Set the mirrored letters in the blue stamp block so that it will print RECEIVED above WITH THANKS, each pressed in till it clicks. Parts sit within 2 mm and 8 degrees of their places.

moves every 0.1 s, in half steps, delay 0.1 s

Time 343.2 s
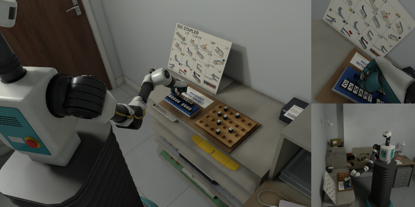C542 R493726511501600501578499563004t515532624i516557626m506544567r490542560l479540554e442671422

R496516495m500500497r500501497l500501498
hold
R496514495t501511497i502489496m500501499
R496502498t501504499i501496499m500500501r500500501
R498488499t500499500i500501500l500500501
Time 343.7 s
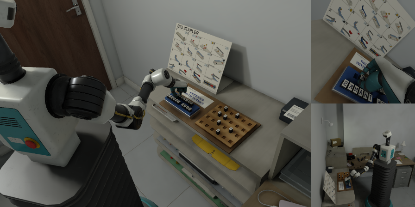C542 R493726510501600501578499562004t515532624i516558626m507544564r490542557l478541552e442671422

R499468497t500497500i499503500
R505450494t500495500i499504500
R535456475t500490500i499512499m500500502r500498503l501498502
R567478454t500494500i500510499r500499505l500499504
R589494440t500498500i500506499m500500507
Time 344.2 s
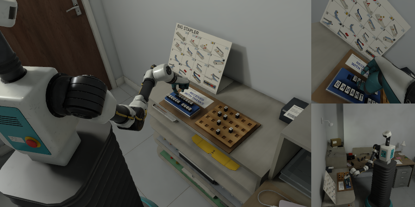C542 R498719507500600500578500562016t515524624i515566626m507544566r490541560l479540554e443672420

R594498440i500501500r499500503l500500503
R591500441m500500506r500500502
R588500442m500500502r500500502l500500502
R589500440m500500502r500500502l500500502
R589500440
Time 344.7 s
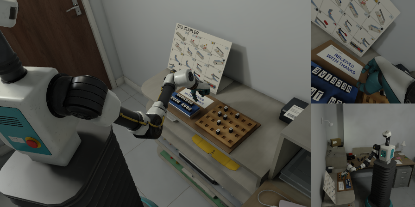C542 R522720492500600500578500563018t515524624i515570625m507543573r490541565l478540558e460673408

R589500440r500499501
R592500440
R589500440
R589502440
R587500441
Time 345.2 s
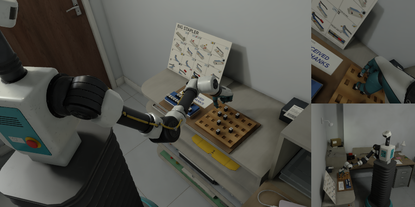C542 R546721476500600500578500563018t515524624i515570625m507543574r490540566l478540559e476669398

R582500446
R560512459
R535522475
R513518489
R502506496
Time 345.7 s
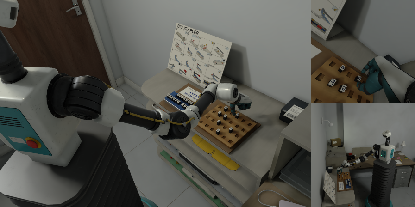C542 R563725465500600500578500562018t515524624i515570625m507543574r490540566l478540559e485662396

hold
hold
hold
R496512498t500505500i500495500
R496524498
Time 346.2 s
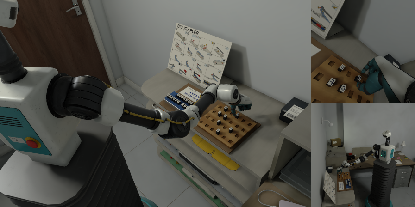C542 R563726465500600500578500562017t515524624i515570625m507543574r490540566l478540559e484662397

R496520500t500505500i500495500
R498508499t500504500i500495500
R498502499t499504500i500495500
Rt500504500i501495500
Rt500504500i501495500
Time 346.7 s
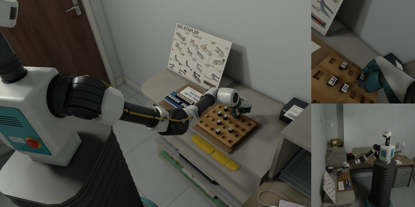C542 R563731465500600500578500562006t515531624i515561626m507543574r490540566l478540559e484662400

Rt500501500i500498500
Rt500505498i500494498m500500499r500500499l501500499
Rt501509497i501491497m500500497r500500497l501500497
hold
Rt501510497i501491497m500500497r500500497
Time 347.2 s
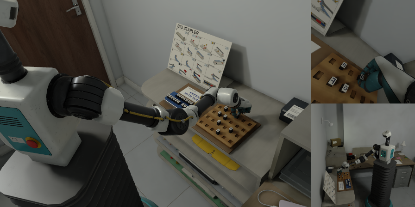C542 R563731465500600500578500562004t515533624i516559626m507544573r490540564l479540558e484662400

Rt501509498m500500497r500500497l501500498
Rm500500497l501501498
Rm500500497r500500497l500501498
Rm500500497r500500497l500500498
hold
R496492498t501508498i501492498m500500497r500501498l500500498
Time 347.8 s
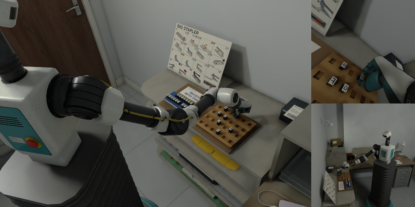C542 R563731465500600500578500562004t515533624i516559625m507544568r490540560l479540554e484662400

R496480498t501507498i501494498m500500497
R494470499t501506498i501495498m500501498r499502500l500501499
R479472505t501505499m499500501l500500501
R461480514t500504499r500501501
R442488529i500496499m500499503r500500502l500500502
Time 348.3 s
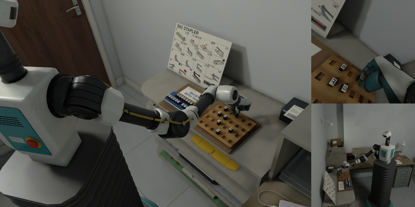C542 R561727466500600500578500562004t515533624i516560625m507545565r490541558l478541552e484663397

R431492541t500504499
R422496554m500500502r500500502l501500502
R417498565m500500502
R415502573l501499501
R416502576r500499501
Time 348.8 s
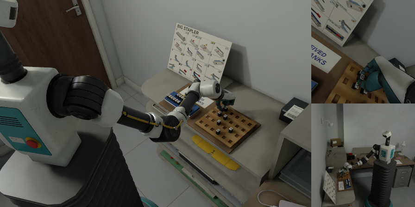C542 R544726478500600500578500562005t515532624i516560625m507544568r490542561l479540555e474669400

R416500576
R417496574m500500501l500500501
R417494574
R414490575
R412484574494500499500
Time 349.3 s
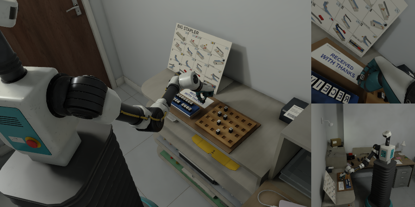C542 R523726498500600500578500562004t515532624i516560625m507543570r490541562l479540556e460669415

R411480571487502495500
R414476566483502494500
R415476555482502495500
R425480536482502495500
R435486516482502495500
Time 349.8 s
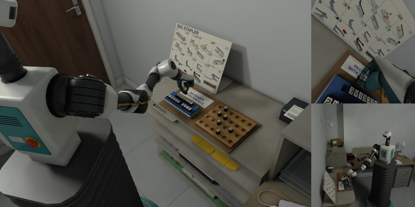C542 R501722516503599489579505561004t515532624i516560625m507543570r490541562l479540556e447659434

R449496494482502495500
R463500481482502495500
R478504477488502496500
R491500486
hold
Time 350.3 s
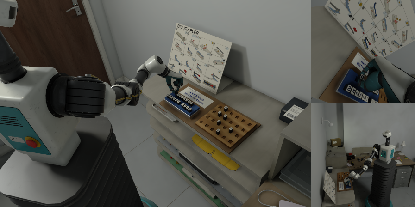C542 R490721515506596474580510559004t515532624i516560625m507543570r490541562l479540556e441655439

hold
R499502497
R498506495500498500500
R498506495
R498504499502498501500
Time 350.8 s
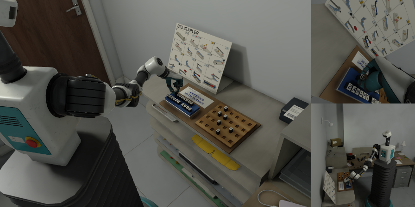C542 R490723514507596474580511559004t515532624i516560625m507543570r490541562l479540556e441656438

R500500504
R500498509
hold
R499498502504500500500
R501498494516500504500
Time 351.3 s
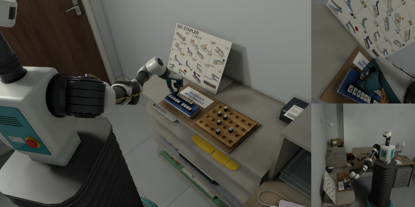C542 R490724516506596474580511560004t515532624i516560625m507543570r490541562l479540556e441654440

R501500485528500508500
R502504479534500509500
R501504480534500509500
R499500488521500507500
hold
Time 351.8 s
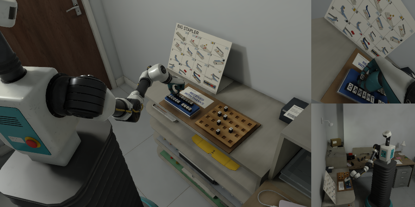C542 R490725514502600494579503561005t515532624i516560625m507543570r490541562l479540556e440668426

hold
hold
R498498499t502506499i501495499
R496502498t502510497i501491497m500500499l500500499
R497512496t502515495i502486495m500500497r500501498l500501498
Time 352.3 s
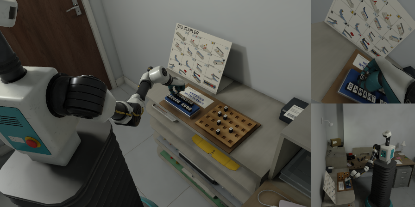C542 R490725513499600500579500561004t515532624i516560625m507543570r490541562l479540556e440669424

R497520496i502485495r500500497
R497520496m500500497l501501498
Ri502487496m500500497r500501497l500501498
R496516495m500500497l500501498
hold
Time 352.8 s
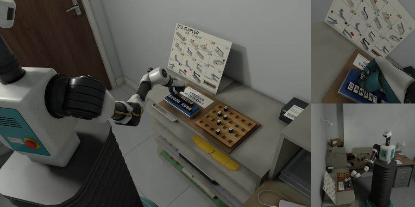C542 R490727514500600501579499561003t515533624i516558625m507544566r490541559l479541553e440669425

R496514495t501511497i501490497m500501499l500500499
R497504496t500504499i500497499m500500501l500499500
R496488498t500499500i500501500r500500501l500500501
R498470499t500497500i500503500
R497452496t500495500i500504500
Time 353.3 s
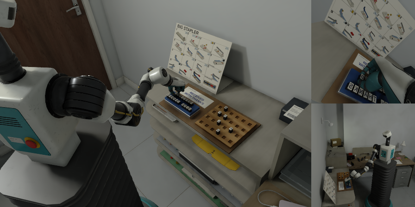C542 R490726513499600500579500561005t515532624i516560626m507544565r490542557l478541552e440669424

R495438475t500491500i499509500m500501503r500498503l500500502
R492436446t500494500m499500504r500498504l501498503
R490446423i500505500r500498504l501498503
R491458410i500501500r500500502l500499502
R489466404498498499500m500500502r500500502l500500502
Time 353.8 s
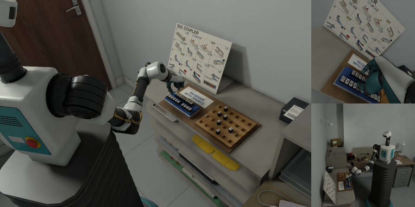C542 R489713504500600501579500561018t515524624i515569625m506544569r490540562l479540556e438675416

R488468406m500500502r500500502
R489468409m500500502r500500502l500500502
R491470417m500500502r500500502
R493478435498498499500m500500502
R494484454m500500502l501499501
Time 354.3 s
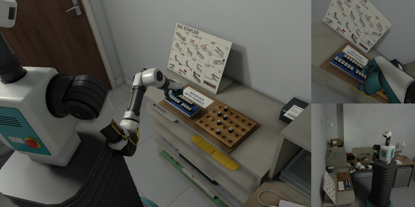C542 R487705481500600501579500562018t515524624i515569626m506543571r490540565l478540558e435683397

R496490478m500500502
R498496495500498500500m500500502
hold
hold
R497496501
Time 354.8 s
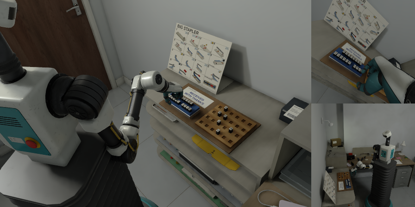C542 R486703475500600500578500563017t515524624i515569626m506543574r490540566l479539559e435684392

hold
hold
hold
hold
R497498501
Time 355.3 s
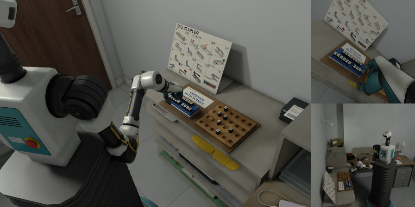C542 R486703475500600500578500563017t515524624i515569626m506543574r490540566l479539559e434684392

hold
hold
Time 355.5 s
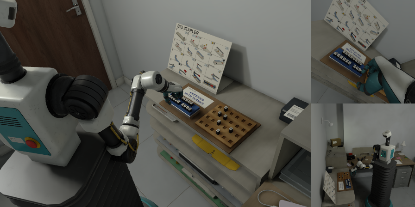C542 R486703475500600500578500563017t515524624i515569626m506543574r490540566l479539559e434684392

hold
hold
hold
hold
hold
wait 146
done
